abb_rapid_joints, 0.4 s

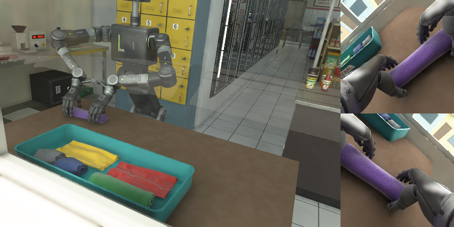R joints 86 27 -122 99 29 -46 98, 492 -61 822, 2 10 -100, 98 21 4, 83, tips 15 -3 124, 21 95 126, 4 96 125, -13 97 121, -27 93 108. L joints 61 36 -90 105 24 -64 81, 476 89 823, 3 -8 -100, -100 7 -3, 83, tips 15 2 124, 21 -96 126, 4 -96 125, -12 -97 121, -27 -93 108. Torso joints 334. Base. Camera 1576 1057 1463, -84 -39 -38, -46 89 9
T_ROB_R: MoveAbsJ [85.8,27.3,-121.8,99.4,29.3,-45.6,98.1], vmax, fine, tool0;
T_ROB_R: g_MoveTo 83.4;
T_ROB_R: Set_thumb [15.1,-2.5,124.4];
T_ROB_R: Set_index [20.9,95.5,125.7];
T_ROB_R: Set_middle [4.0,96.3,125.5];
T_ROB_R: Set_ring [-12.5,96.7,121.3];
T_ROB_R: Set_little [-27.0,93.4,107.6];
T_ROB_L: MoveAbsJ [61.1,36.3,-90.2,104.9,23.6,-64.0,81.1], vmax, fine, tool0;
T_ROB_L: g_MoveTo 83.4;
T_ROB_L: Set_thumb [14.9,2.3,124.2];
T_ROB_L: Set_index [21.3,-96.1,125.7];
T_ROB_L: Set_middle [4.2,-96.0,124.8];
T_ROB_L: Set_ring [-12.3,-96.7,121.3];
T_ROB_L: Set_little [-26.9,-93.5,107.5];
Set_torso [334.2];
Set_base [0.0,0.0,0.0];

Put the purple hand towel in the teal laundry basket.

T_ROB_R: g_MoveTo 81.2;
T_ROB_R: Set_thumb [15.1,0.0,124.5];
T_ROB_R: Set_index [20.9,93.5,125.7];
T_ROB_R: Set_middle [4.0,93.7,125.5];
T_ROB_R: Set_ring [-12.5,93.7,121.3];
T_ROB_R: Set_little [-27.9,91.6,107.7];
T_ROB_L: MoveAbsJ [61.2,36.3,-90.1,105.0,23.7,-64.2,81.1], vmax, fine, tool0;
T_ROB_L: g_MoveTo 80.6;
T_ROB_L: Set_thumb [14.9,-1.2,124.2];
T_ROB_L: Set_index [21.3,-94.2,125.2];
T_ROB_L: Set_middle [4.3,-93.0,124.8];
T_ROB_L: Set_ring [-12.3,-93.7,121.3];
T_ROB_L: Set_little [-27.8,-91.7,107.6];
